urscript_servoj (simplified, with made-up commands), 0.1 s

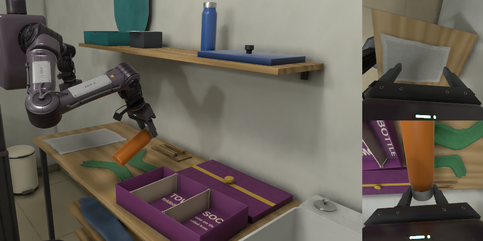R joints -31 46 38 123 -79 -30 80, 387 -406 199, 46 6 -89, -10 99 2, 51. L joints 71 70 -87 133 -78 -23 66, 354 238 193, 18 0 -98, 98 9 18, 110. Torso joints 843. Base. Camera -307 -1423 607, 62 73 -28, 77 -64 2
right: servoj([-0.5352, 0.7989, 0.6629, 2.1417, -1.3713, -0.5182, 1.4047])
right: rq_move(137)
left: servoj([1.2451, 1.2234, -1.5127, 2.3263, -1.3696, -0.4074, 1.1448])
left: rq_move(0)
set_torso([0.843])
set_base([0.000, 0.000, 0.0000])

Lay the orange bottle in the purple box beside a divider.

right: servoj([-0.6439, 0.9183, 0.7310, 2.1024, -1.3806, -0.4335, 1.4606])
right: rq_move(159)
left: servoj([1.2444, 1.2224, -1.5129, 2.3241, -1.3687, -0.4083, 1.1433])
set_base([0.000, 0.000, 0.0005])
